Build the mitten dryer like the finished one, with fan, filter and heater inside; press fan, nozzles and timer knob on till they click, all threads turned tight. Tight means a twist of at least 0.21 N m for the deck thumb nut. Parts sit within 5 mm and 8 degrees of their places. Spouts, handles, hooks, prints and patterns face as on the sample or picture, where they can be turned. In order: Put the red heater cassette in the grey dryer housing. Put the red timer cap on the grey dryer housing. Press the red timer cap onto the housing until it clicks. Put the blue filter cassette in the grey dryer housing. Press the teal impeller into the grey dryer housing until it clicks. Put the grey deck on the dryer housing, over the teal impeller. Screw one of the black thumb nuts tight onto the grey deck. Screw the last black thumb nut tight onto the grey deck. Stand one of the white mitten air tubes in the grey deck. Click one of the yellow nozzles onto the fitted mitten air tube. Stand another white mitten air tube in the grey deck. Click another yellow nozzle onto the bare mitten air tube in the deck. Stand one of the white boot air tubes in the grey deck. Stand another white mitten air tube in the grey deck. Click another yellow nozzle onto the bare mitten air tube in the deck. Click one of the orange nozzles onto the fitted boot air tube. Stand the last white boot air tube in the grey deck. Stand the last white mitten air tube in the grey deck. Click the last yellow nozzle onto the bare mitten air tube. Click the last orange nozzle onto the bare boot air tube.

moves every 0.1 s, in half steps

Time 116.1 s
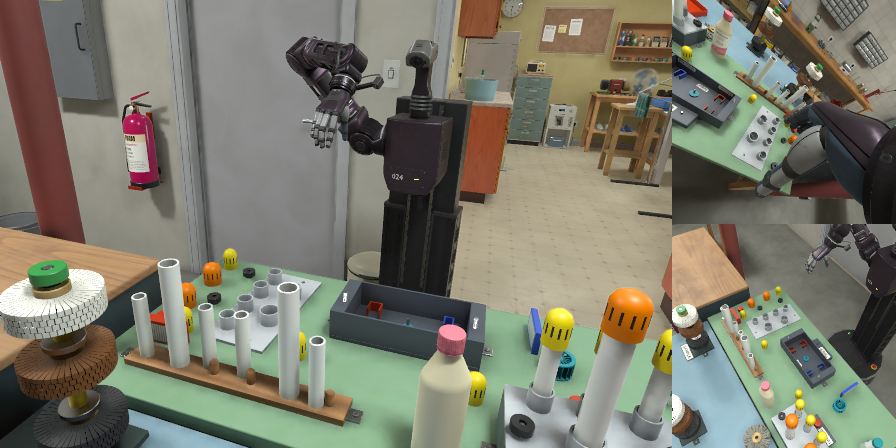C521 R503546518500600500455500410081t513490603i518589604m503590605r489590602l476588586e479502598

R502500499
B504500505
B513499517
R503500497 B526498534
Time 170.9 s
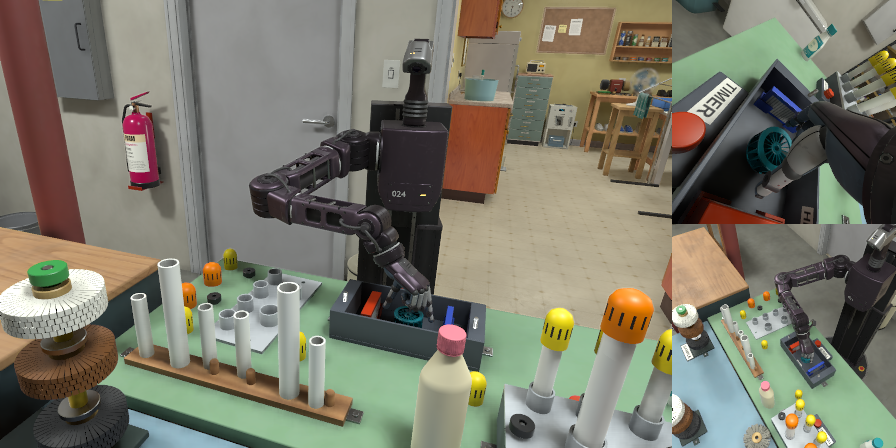C521 R544620451496600496589502455060t513489603i513587605m505537562r492534555l482532550e467574496

hold
hold
Rt500497499i503509496
Ri501509495
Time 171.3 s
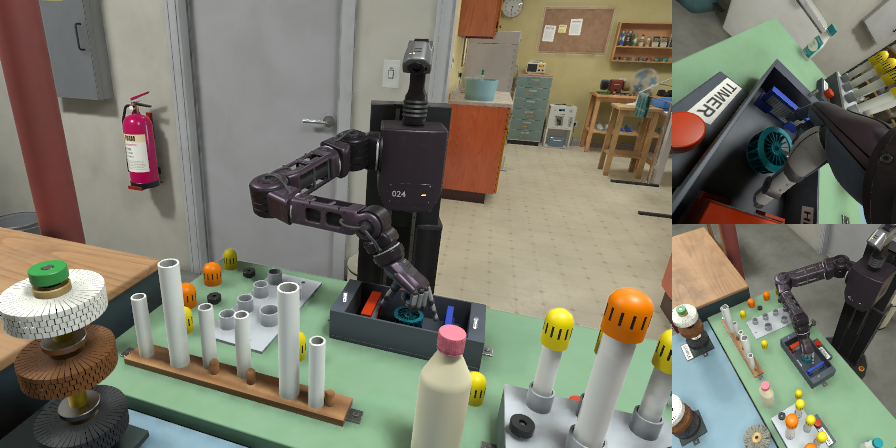C521 R543620451496600496589502455072t512482600i519596601m505537562r492534555l482532550e467574496

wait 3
Ri501503498
hold
hold
R502480501
R500460502
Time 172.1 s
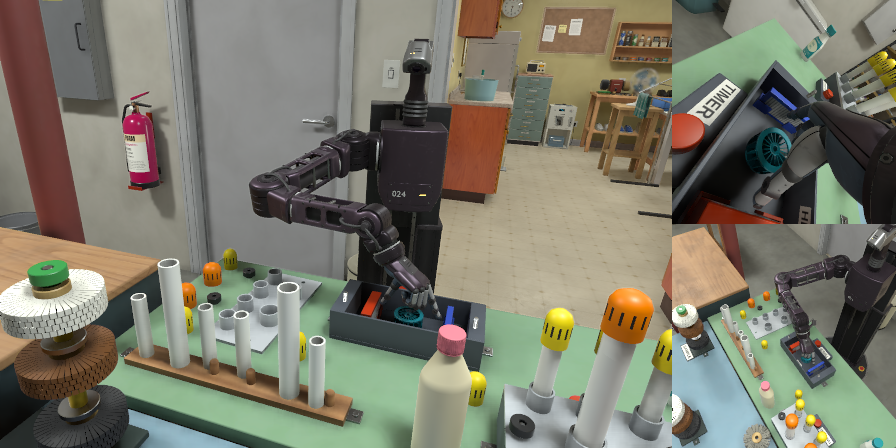C521 R544618451496600496589502455074t512482600i519599600m505537562r492534555l482532550e467573496

R491440504500502500500
R475436508500508500500e478458512
R452436514502514500500
R431442522502520500500
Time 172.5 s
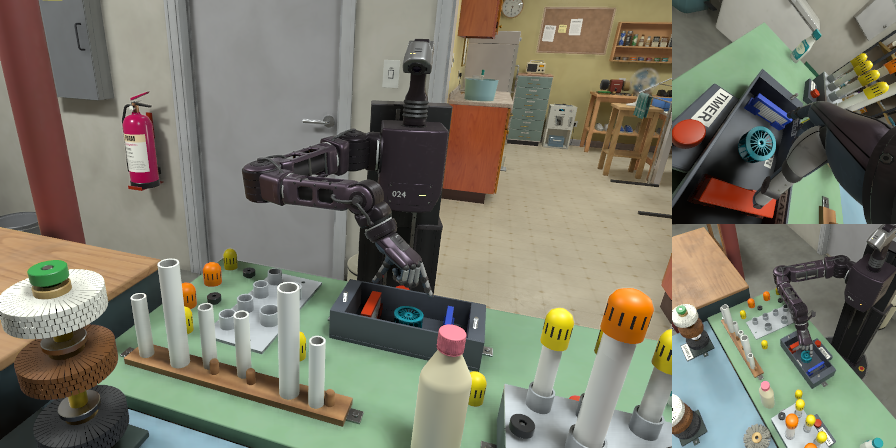C521 R537606452496600496586502450074t512482600i519599600m505537562r492534555l482532550e463566498

R410454527501526498500
R396468530501532498500
R392488531501532498500
R390502530502532500500
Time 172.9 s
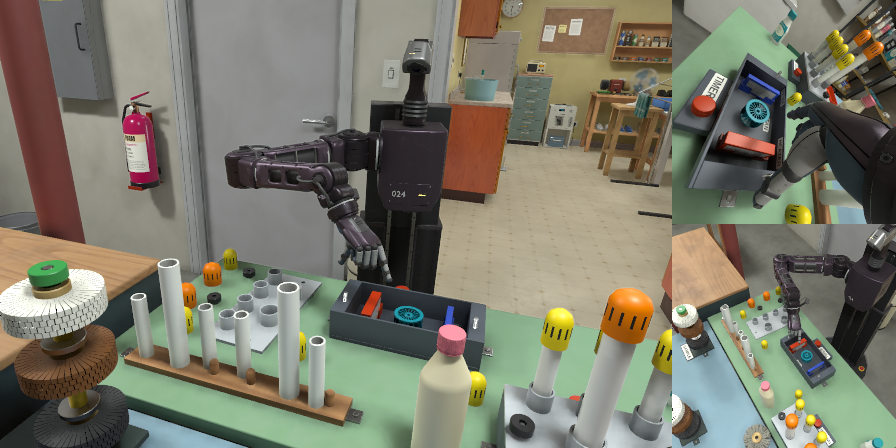C521 R516601458497600498574501433074t512482600i519599600m505537562r492534555l482532550e450563513

R392516529502532500500
R392524529502532500500
R392534529501532498500
R392538529501532498500
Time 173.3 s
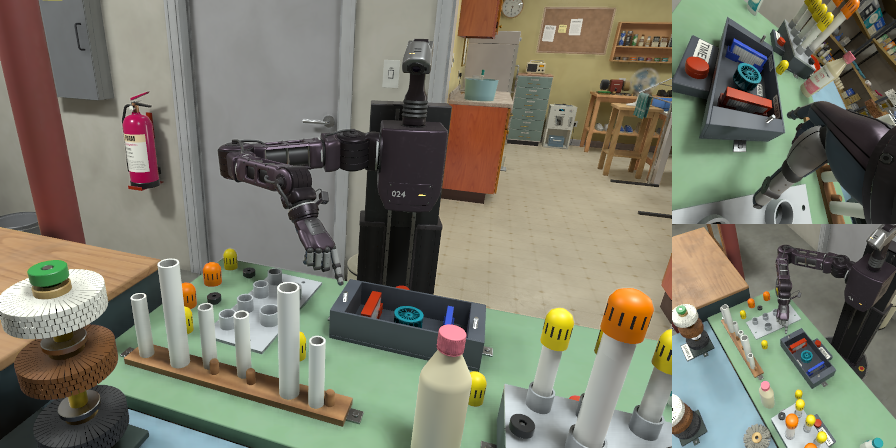C521 R495606464498600499558500418074t512482600i519599600m505537562r492534555l482532550e441563532

R396542530501532498500
R396544530500530500500
R402546527500528500500
R407546524500528500500
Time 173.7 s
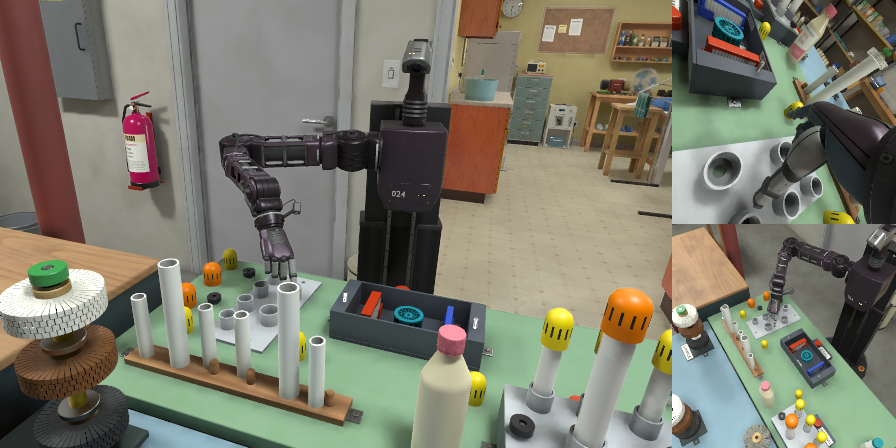C521 R474615469499600500540500408074t512482600i519599600m505537562r492534555l482532550e438562549

R430544518500522500500
R456536513500514500500
R481522507
R496508501
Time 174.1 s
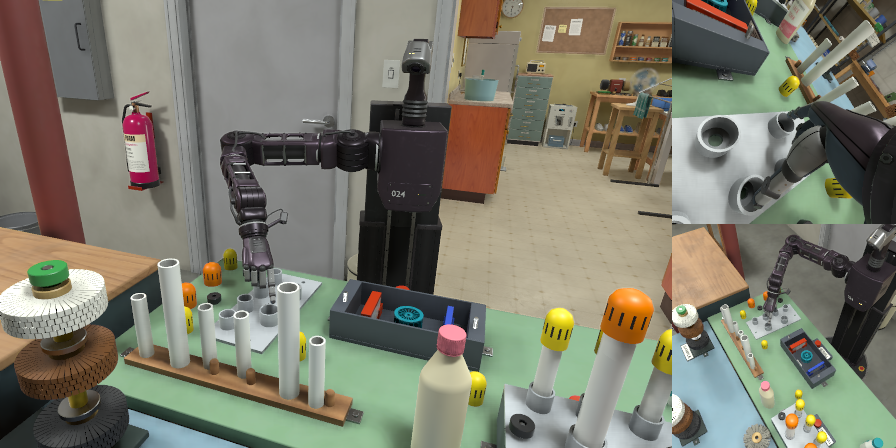C521 R466621472500600500532500405074t512482600i519599599m505537562r492534555l482532550e438561555

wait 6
R504500499
hold
hold
hold
R500502500
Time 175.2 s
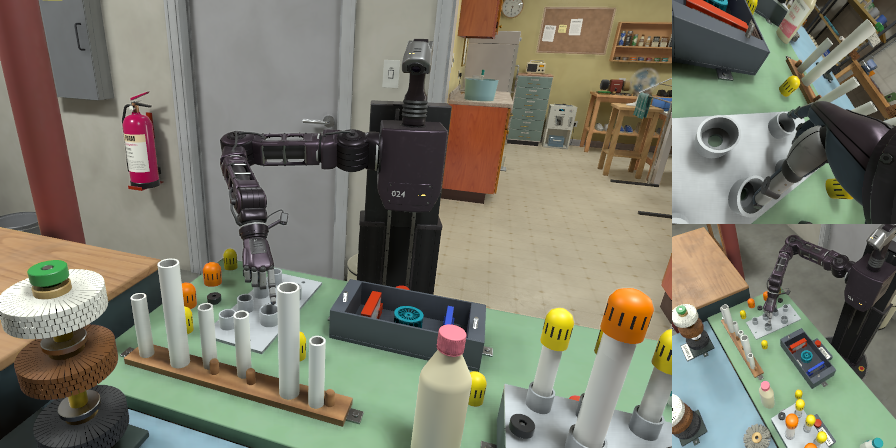C521 R466621471500600500532500405074t512482600i519600599m505537562r492534555l482532550e438561554

R498504500
R496508501
R496510501i500502499
R500512500
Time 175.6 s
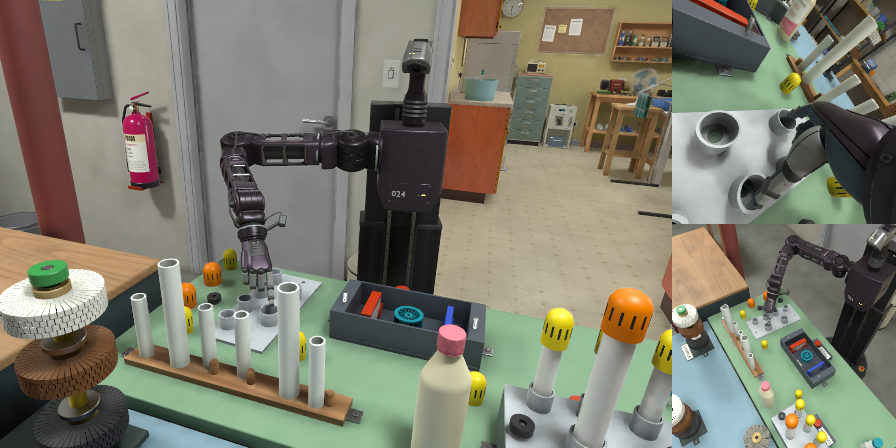C521 R465623471500600500532500405075t512482600i519601599m505537562r492534555l482532550e438562554

R502512500
R502512500
R502512500
R502512500
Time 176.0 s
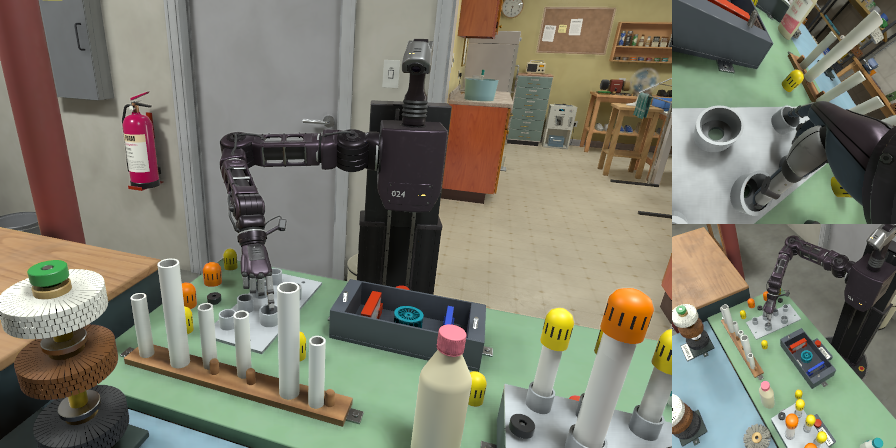C521 R465625471500600500532500405075t512482600i519602598m505537562r492534555l482532550e438562554

R502510500
R502506500
hold
R502500501
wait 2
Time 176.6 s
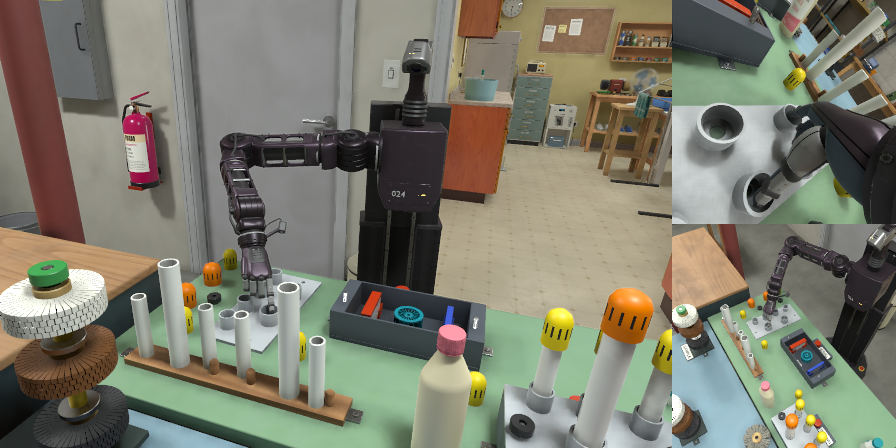C521 R465627471500600500532500405075t512482600i519602598m505537562r492534555l482532550e438562553

hold
Rt500512504i494486506
Ri493483507
hold
Rt501506501i498487502
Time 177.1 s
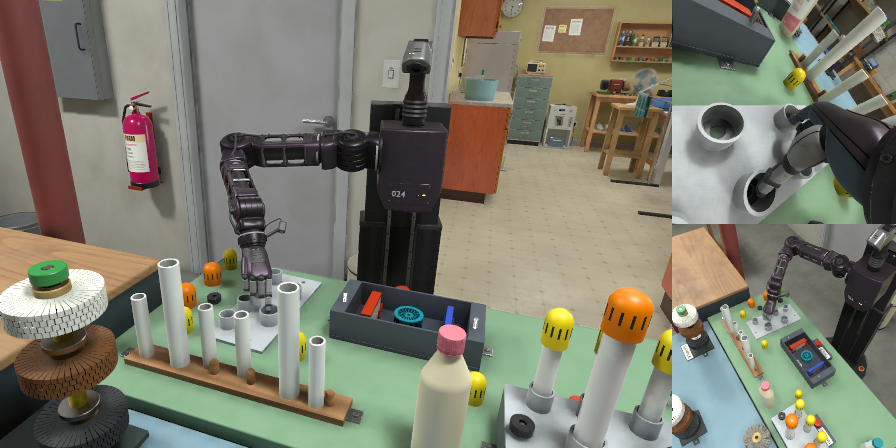C521 R465627471500600500532500405059t512491603i513589604m505537562r492534555l482532550e438562554

Rt501506502i500490503
R502500500t500517504i500480504m501500498r500500498l500501498
Rt500530504i501472503m501500497l501500498
Rt500532503i501468502r500500497
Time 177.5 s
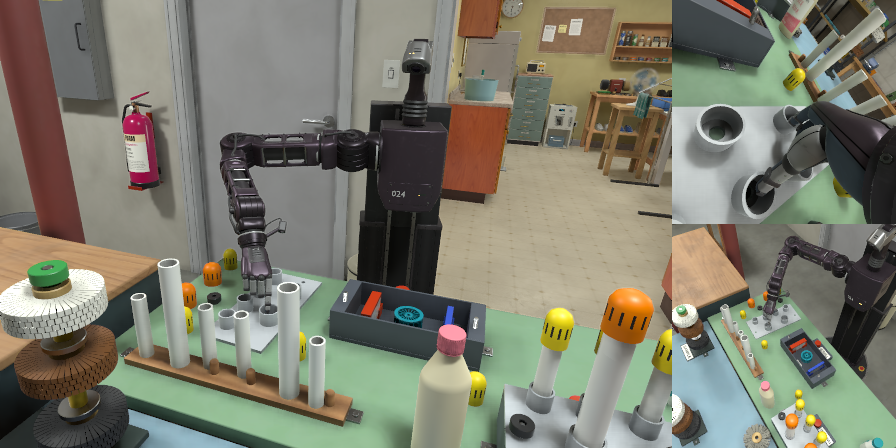C521 R465626471500600500532500405057t513492604i513586605m505537561r492534554l482533549e438562553

Rm500500497l501500498
Rt500530502r500500498
R502498500m500500497r500500498l500500498
R508480498500504500500r500500498l500500498
R517454496500510500500
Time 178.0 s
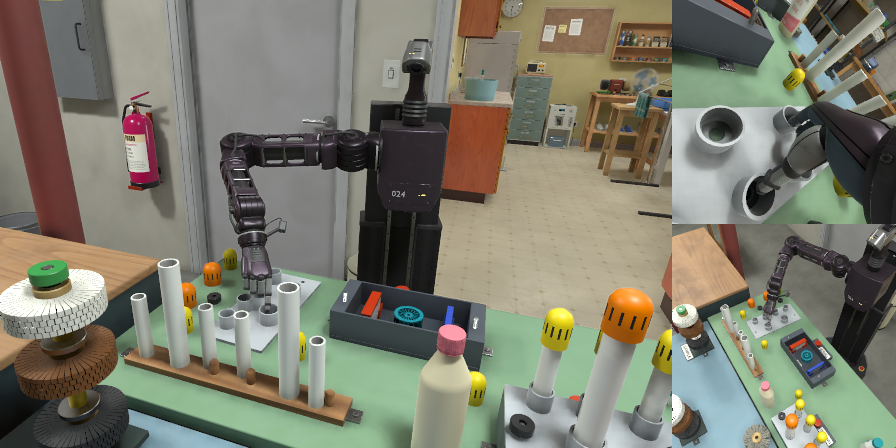C521 R465626471500600500531500405056t512493604i513584605m506537557r492534551l483533546e438562554

R537424493500520500500i501471501m500500498r500500498l500500498
R557404488502530500500
R570398484500536500500
R576402481500540500500m500500498r499501498l500501499
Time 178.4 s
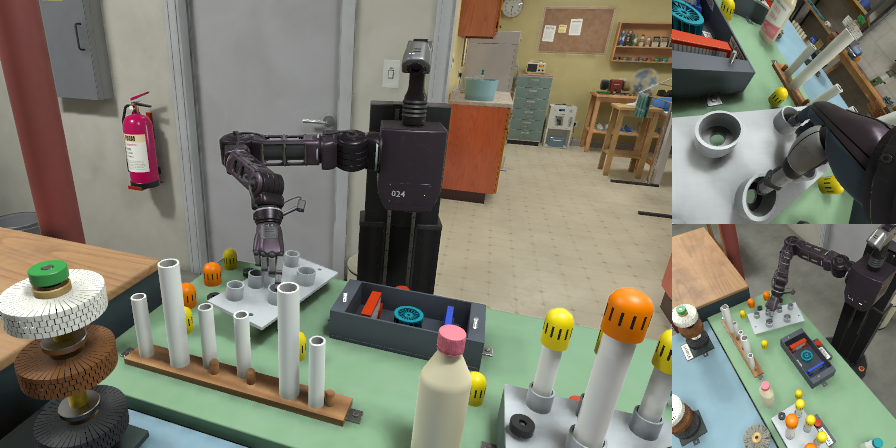C521 R474609469500600500514500401056t511493604i513584605m506537555r492534549l482533544e438561550

R578414482500542500500
R578424482500542500500
R568446485500538500500
R559464487501532498500e523436428
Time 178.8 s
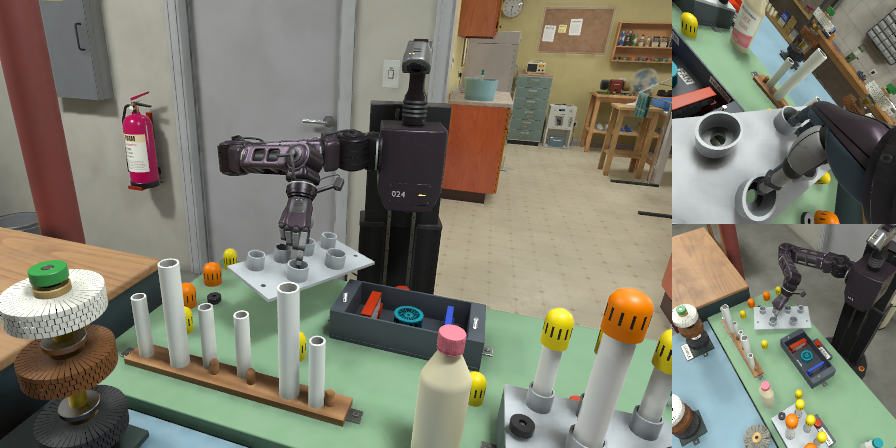C521 R489595466500600500486500401055t511493604i513584605m506537553r491535548l482534544e441561533

R551472489502528500500e527392444
R555470490500530500500e543372442
R564468486500538500500e567362431
R572468484500542500500e587368428
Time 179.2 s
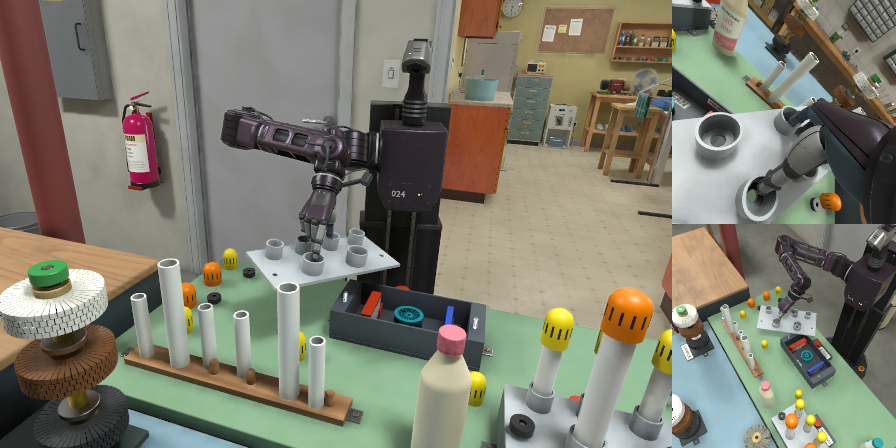C521 R500590463500600500466501406055t511493604i513584605m506537553r491535548l482534543e449538520

R574470483500544500500e605380432
R576472483498544500500e614398438
R579478484500544500500e622414444
R579488484500544500500e628432451
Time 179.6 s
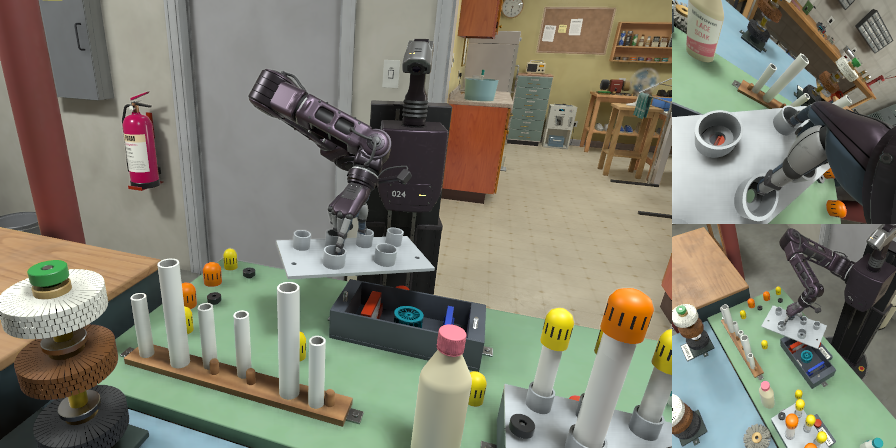C521 R514585460500600500440500420055t511493604i513584605m506537553r491535548l482534543e471517507

R579498484500544500500e634444458
R578514482500542500500e637460461
R578526482500542500500e637478463
R577540485500542500500e628502461
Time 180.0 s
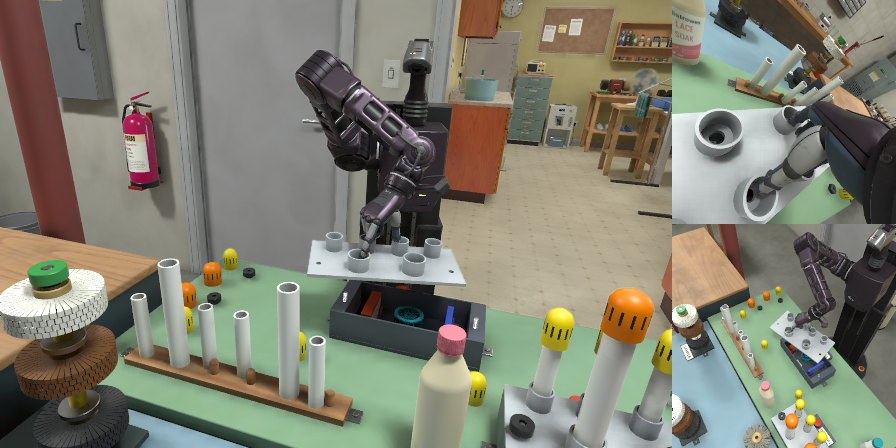C521 R529588456500600501419500442055t511493604i513584605m506537553r491535548l482534543e498509499

R575550485500540500500e618524462
R561554489498532500500e590536465
R546550493498522499500e555544465
R524534498500512498500e522536474
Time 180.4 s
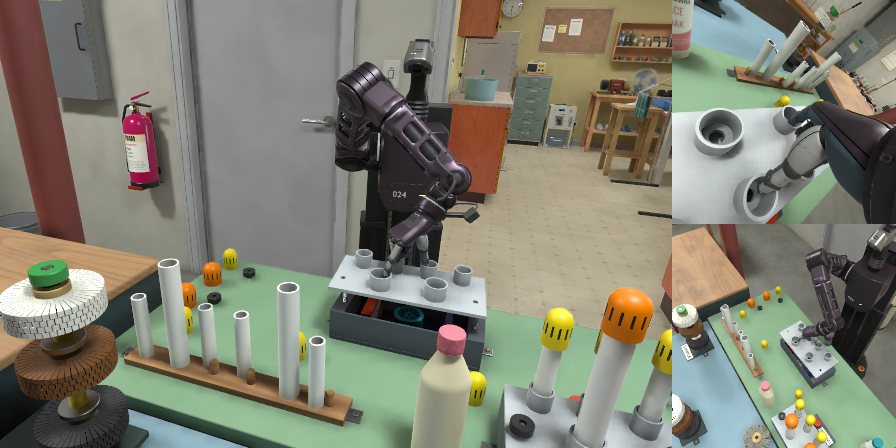C521 R541598453500600500408500462055t511493604i513584605m506537553r491535548l482534543e517515492

hold
R500500502500502500500
R501496504498500500500
hold
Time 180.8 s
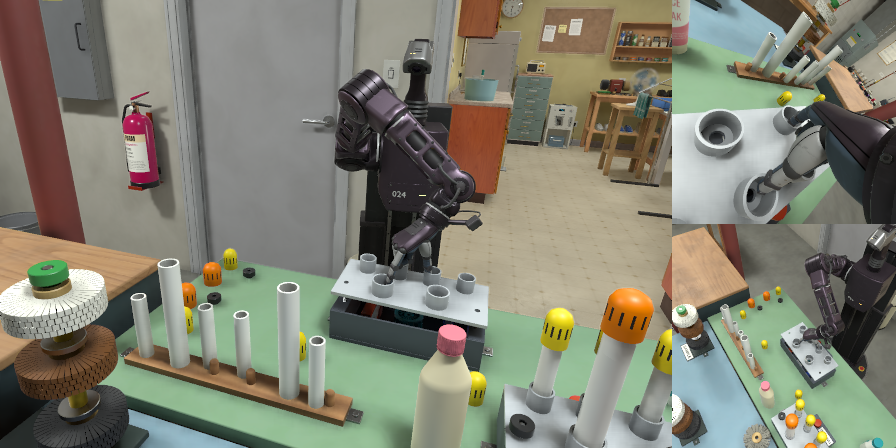C521 R542601453500600500407500464055t511493604i513584605m506537553r491535548l482534543e517517490

hold
R500498502
R500502500496500499500
R500506500491502498500
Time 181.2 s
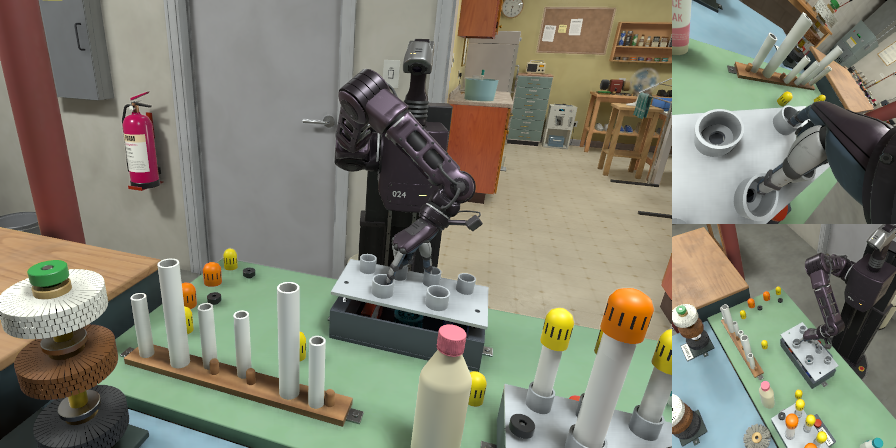C521 R542601453500600499407500464055t511493604i513584605m506537553r491535548l482534543e517517490

R499510502489502497500
R500510502491502496500
R500508502t500531502i501472501m500501499r500501499l500501499
R500508502498500500500
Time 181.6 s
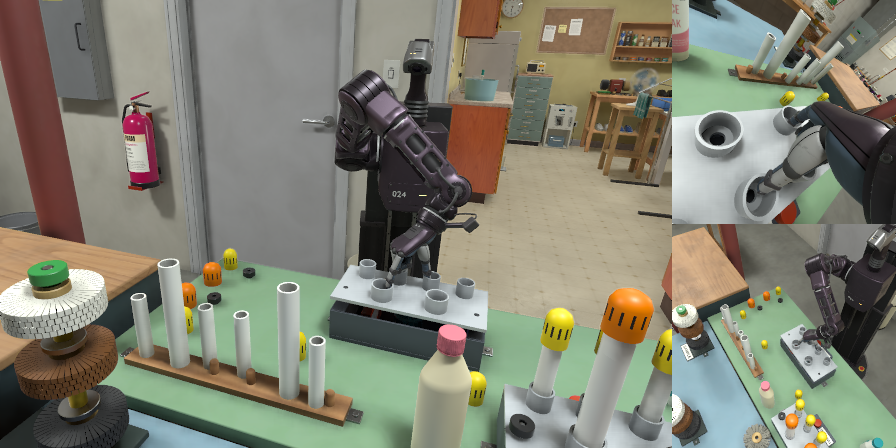C521 R542603452502600493406500465055t511493604i513584605m506537553r491535548l482534543e517518490

R500510502
R502510501e498512492
R503510503e494514491
R502508501
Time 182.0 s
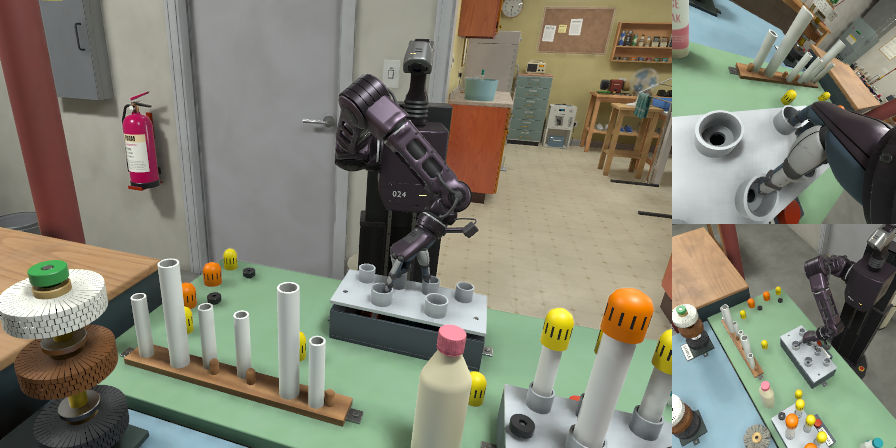C521 R542606452502600493406499465056t511493604i513584605m506538552r491535547l482535543e517520489

R500510502t502531503r500501500
R500510502
R501510504
R501508504
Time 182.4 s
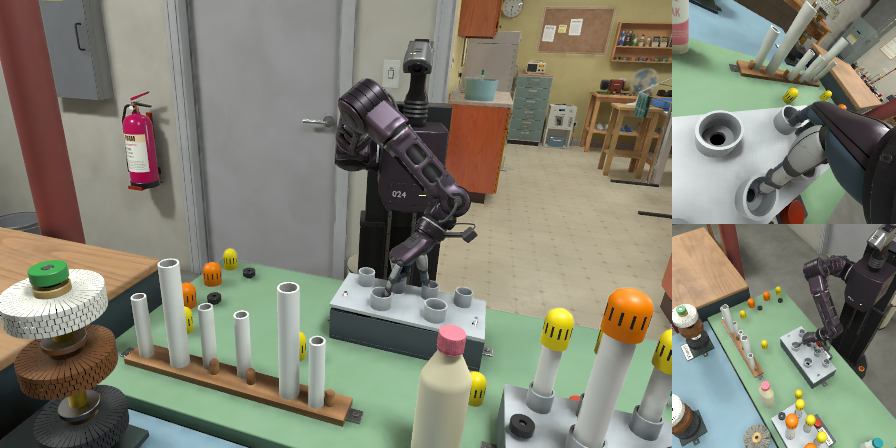C521 R541608452502600493406499465056t511493604i513584605m506538552r492536547l482535543e517522488

R502510501e496512493
R502508501e494514491
hold
R500496502
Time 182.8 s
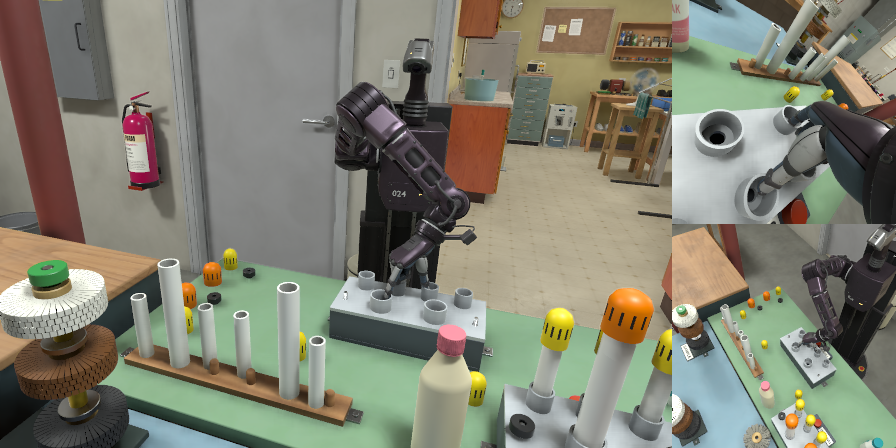C521 R542609452502600493406500465056t511492604i513584605m506538552r492536547l482535543e516523486

hold
hold
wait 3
Rt499498499i500508497
Rt499496498i501511496
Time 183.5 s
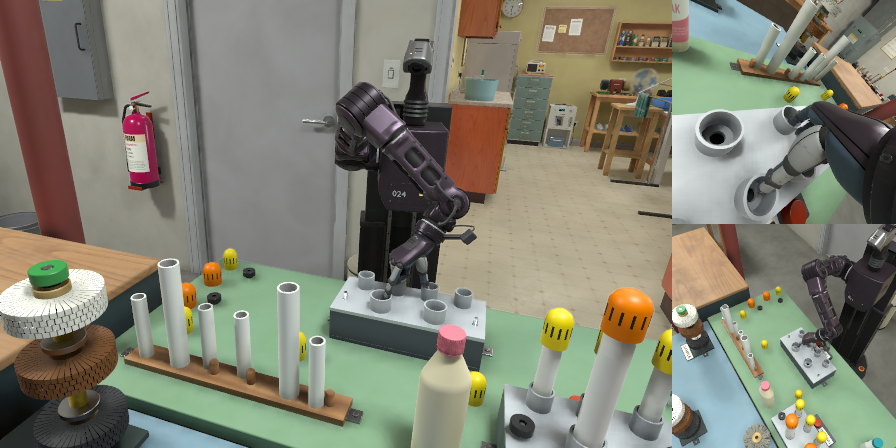C521 R541609452502600493406500465057t511493604i513585605m506538552r492536547l482535543e516523487

Rt499495498i502511496
R500500502i501511496
Ri502510495
R502502501t499497499i503506497
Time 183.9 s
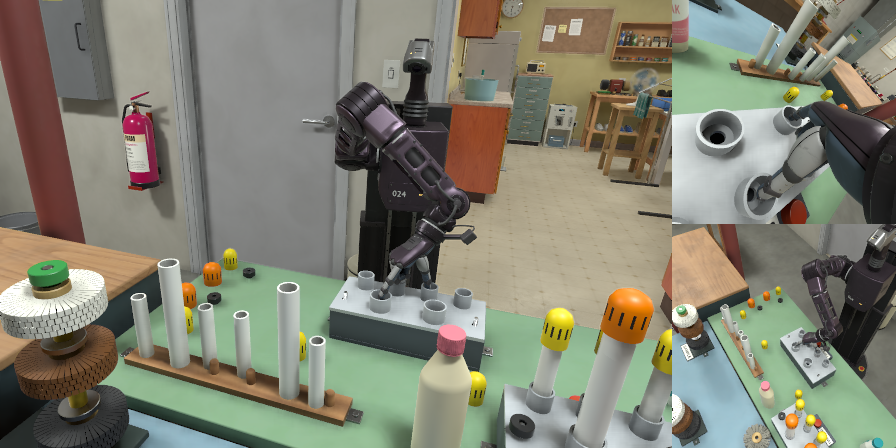C521 R541609452502600493406499465068t510488602i515599599m506538552r492536547l482535543e516523487

Rt499496499
Rt499496498i503500500
Ri502500500
Rt500498499
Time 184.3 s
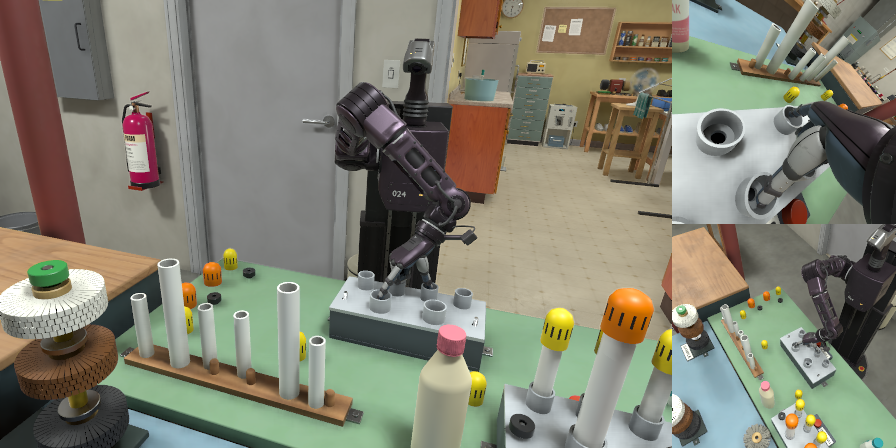C521 R542609452502600493406499465074t509483600i519602598m506538552r492536547l482535543e516523486

hold
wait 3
R499498504
hold
hold
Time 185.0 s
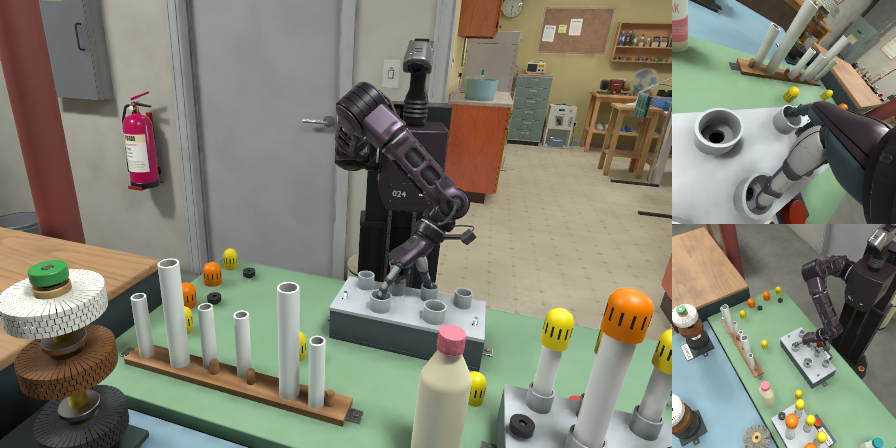C521 R541609453502600493406499465075t509482600i519602598m506538552r492536547l482535543e516523487

R502500501
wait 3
R500500502
hold
R500496502e505494505
R502476501e508476515
R502454501e503464522
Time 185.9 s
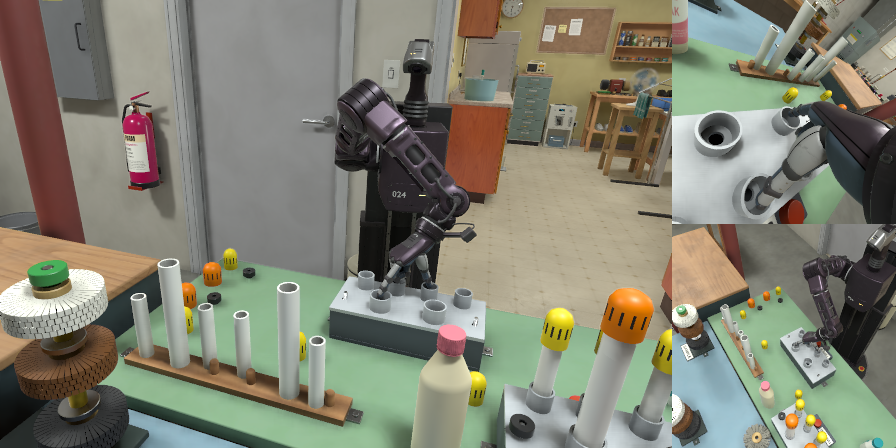C521 R541607453502600493406499465075t509482600i519602598m506538552r492536547l482535543e517522488

R503460503e500470516
R501482504
hold
hold
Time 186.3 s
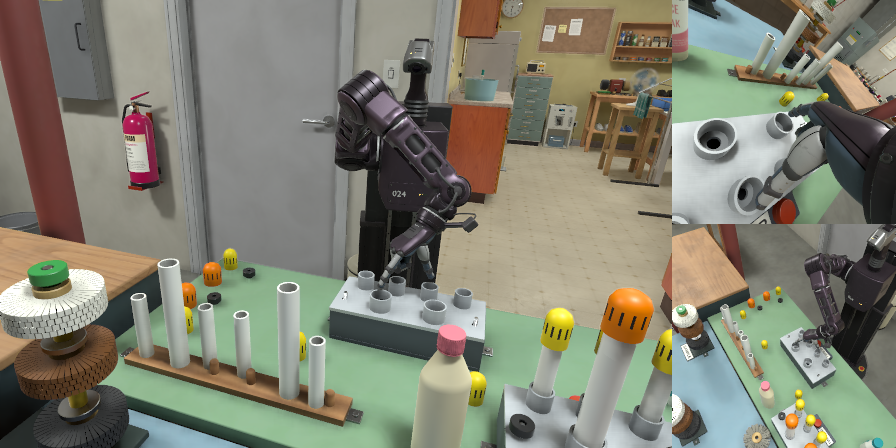C521 R541603453502600493406499465075t509482600i519602598m506538552r492536547l482535543e517518490

hold
Rm500500501
Rt501502501i501497502m500497509
Rt502504502i501493504m499505534r500499502l500500501
Rt503506503i501493504m499533549r500497503l501498502
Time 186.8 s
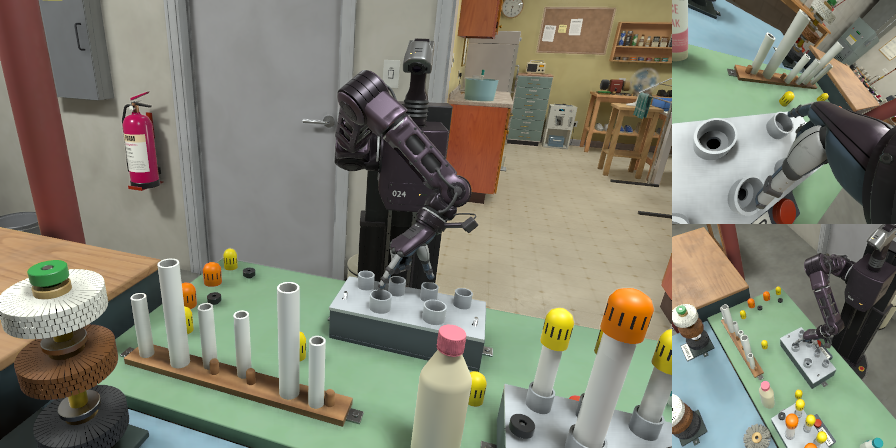C521 R541603453502600493406499465071t510484601i520599599m505535564r492536547l482535543e517518490

Rt503506503i500491505m500547543r500498507l500499503
Ri500493503m501544520l500499506
Rm500527504l500499505
Rm500513499r500500502
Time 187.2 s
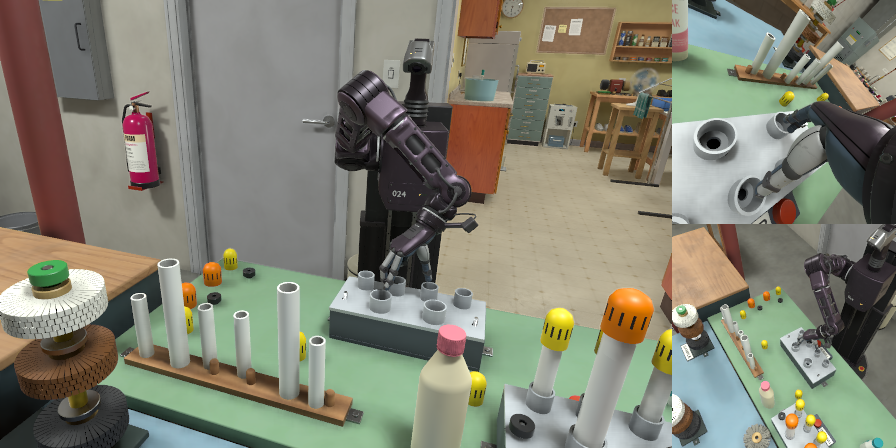C521 R541603453502600493406499465081t513490603i520588605m505583606r492534554l482533548e517518490

Rr500500502l500500501
Rr500500501l500500501
hold
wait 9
R485496498500496500500t500513501i500491500m500490500l501500500
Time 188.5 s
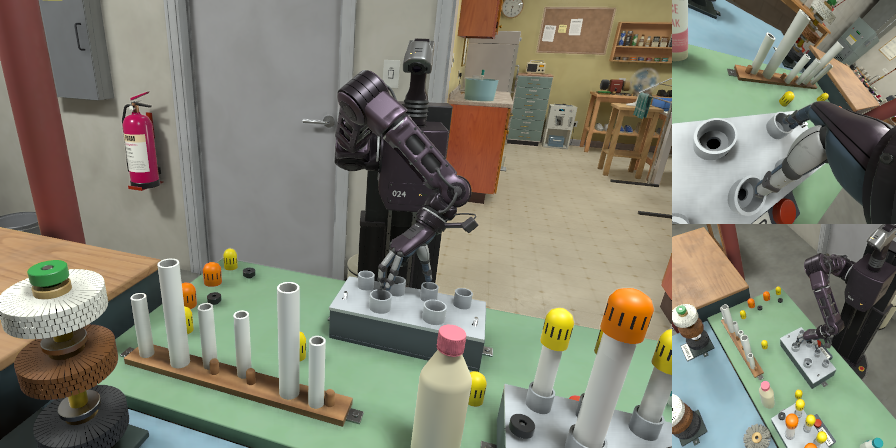C521 R541603453502600493406499465081t513490603i520587605m505589605r492534555l482533550e517518490

R466492494500492500500t500516501i500488500m500487500
R434486492500486500500i500489500m500487500
R409482490500478500500i500494500
R389486493500474502500t500508500i500496500m500494500
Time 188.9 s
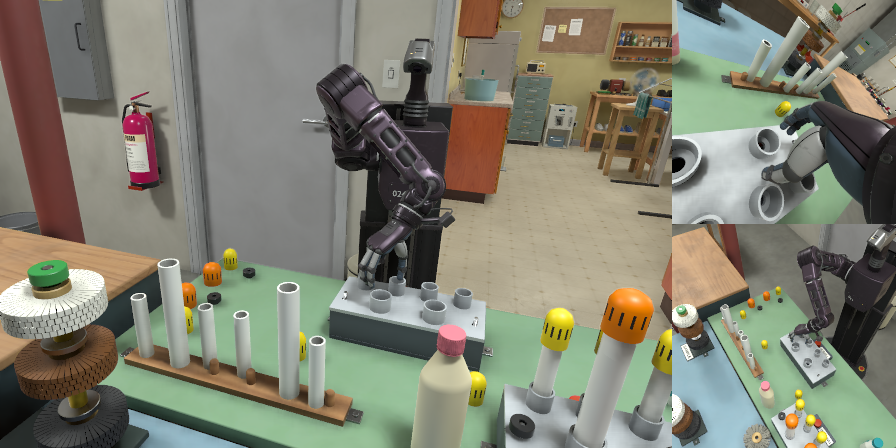C521 R527601451503600494411499454057t513506604i520574605m505575605r492534555l482533550e506515492

R382492497502472501500t500503500i500495500
R382502505502470501500t500510500m500496500e375508544
R386510512502468501500t500499500e362530551
R386520523500468502500e348556561
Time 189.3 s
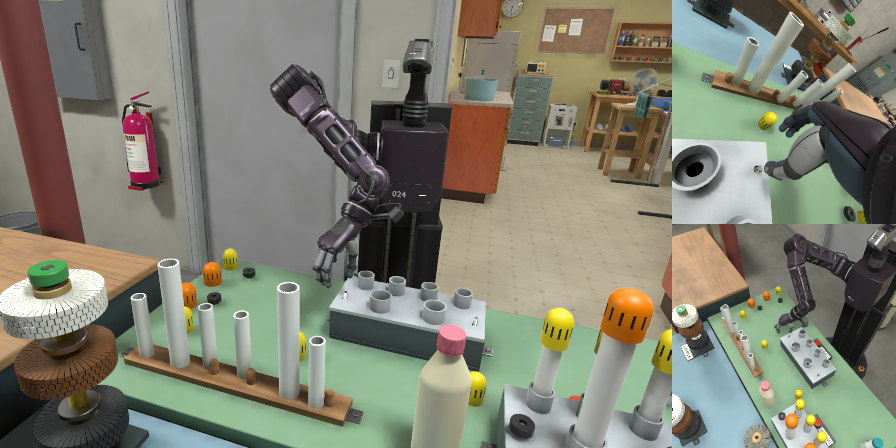C521 R504602452503600496423500437047t513512605i520570605m505571605r492534555l482533550e481516501

R388524530500468502500e344578577
R393528542500468502500e351594595
R397530551500466502500e365604619
R402532562502466501500e382618639
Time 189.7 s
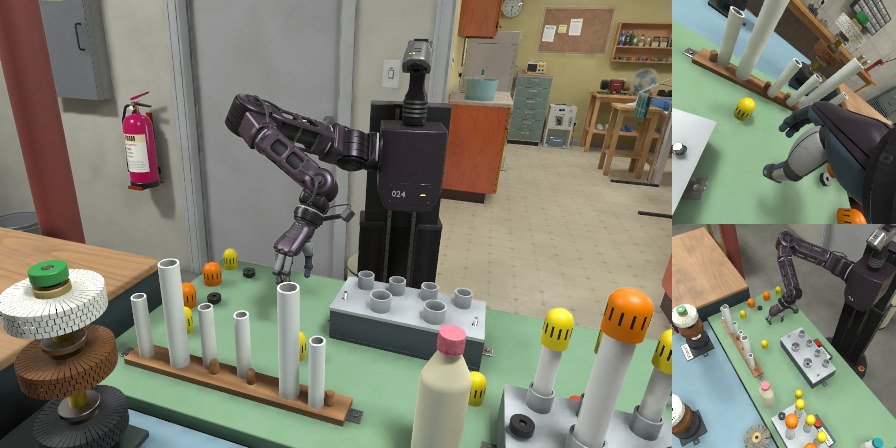C521 R482607460503600497439500421049t513509605i520570605m505570605r492534555l482533550e452533519

R408530569502466501500e405626656
R415528579500468502500e433634668
R423526588500468502500
R429522594501468504500e492610671
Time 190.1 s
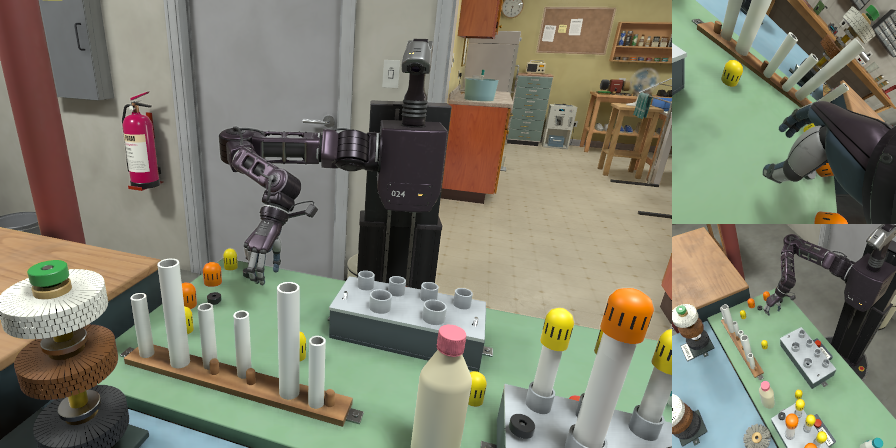C521 R466613475503600499458500409049t513509605i520570605m505570605r492534555l482533550e438558550

R436520599501468504500e516588669
R440524604501470504500
R448530604500472502500
R458538601500474502500
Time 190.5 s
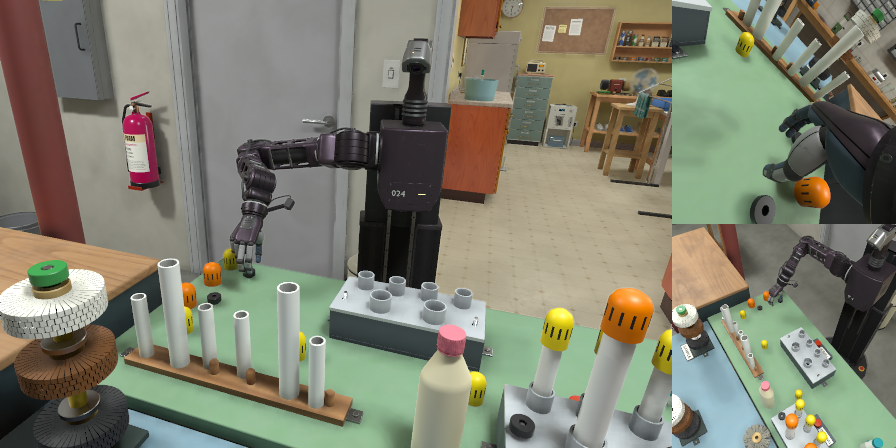C521 R454618496501600499477499403049t513509605i520570605m505570605r492534555l482533550e443573581

R466542595501476504500e557518609
R477540574501482504500e546510577
R486534549502488501500e530506546
R493520522
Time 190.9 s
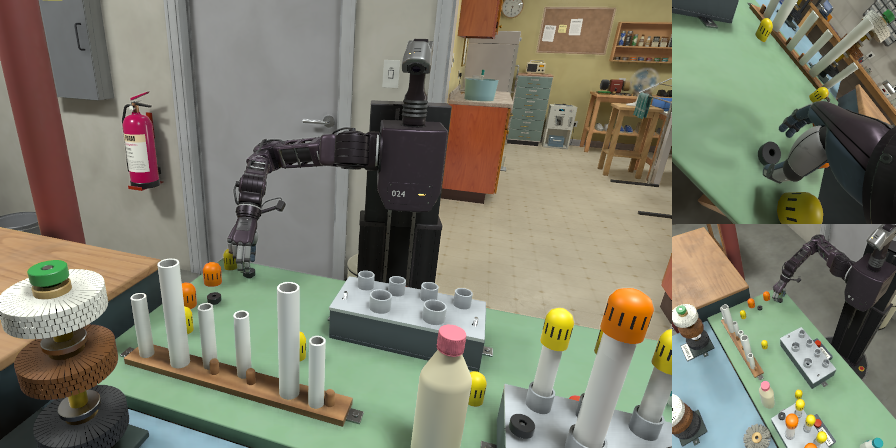C521 R449625509500600500488500401049t513509605i520570605m505570605r492534555l482533550e453575598

hold
hold
R503500497
hold
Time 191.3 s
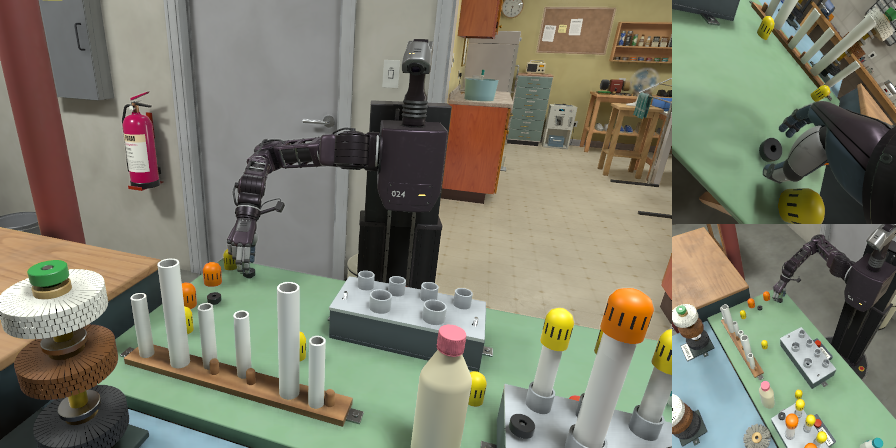C521 R449625509500600500488500401049t513509605i520570605m505570605r492534555l482533550e453575599

R503506497t500505500i500495500m500495500
R505516495500498500500
R504522493i500495500m500495500
R505522495t500504500i500495500m500495500
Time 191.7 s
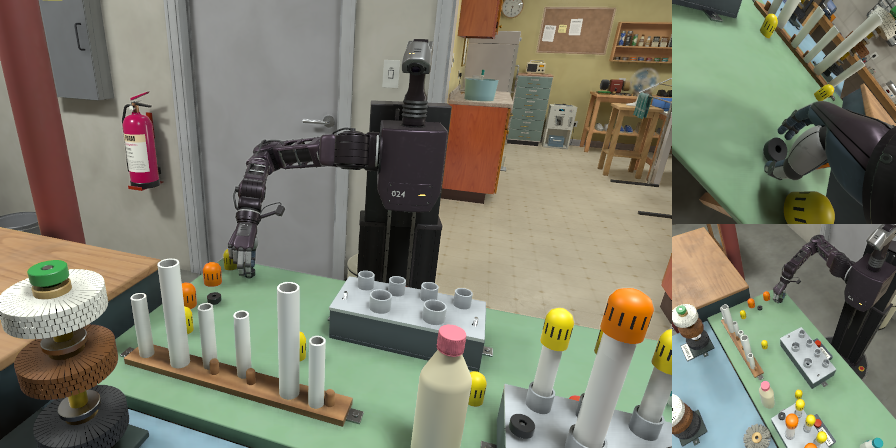C521 R450629509500600500489500401040t513513605i520565605m505565605r492534555l482533550e453576598

R501514498t500504500i500495500m500495500
R502508500t500504500i500495500m500495500
Rt500504500i500495500m500495500
Rt500504500i500495500m500495500
